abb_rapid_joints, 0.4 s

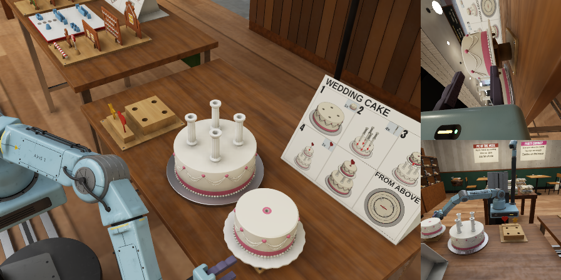R joints 60 80 -36 63 85 125 94, 402 -625 68, 100 2 -2, -2 -3 -100, 50. Torso joints 452. Camera 114 -970 854, 43 63 -65, 82 -57 -1
MoveAbsJ [60.3,80.5,-35.7,63.4,85.2,124.6,93.7], vmax, fine, tool0;
g_MoveTo 50.2;
Set_torso [452.3];

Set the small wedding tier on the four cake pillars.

MoveAbsJ [60.4,81.3,-34.8,64.0,87.5,123.6,94.0], vmax, fine, tool0;
